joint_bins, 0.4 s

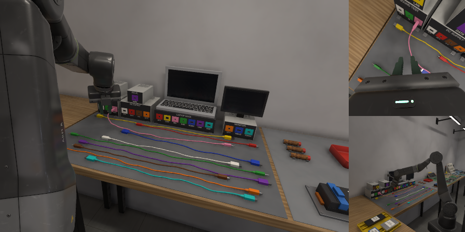R joints -46 26 81 6 46 -12, 493 373 85, 25 36 -90, 82 -57 0, 20. Torso joints 312. Base. Camera 27 -227 392, 79 46 -40, 53 -85 6

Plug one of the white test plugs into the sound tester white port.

143 121 132 164 144 41 46 128 128 128 128
